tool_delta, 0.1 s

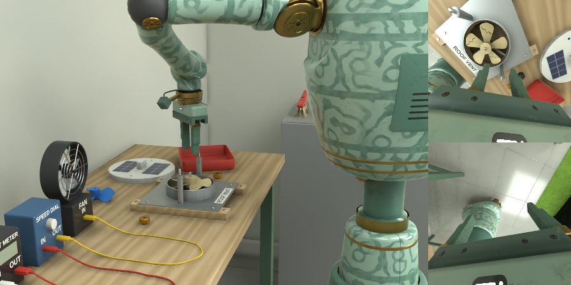R 601 554 1761, 0 100 0, 97 0 25, 110. L -67 413 1451, 0 100 1, -50 -1 87, 42. Base. Camera 545, 0 27 96, 100 1 0

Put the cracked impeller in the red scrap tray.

L519469522501500511500 B500500500
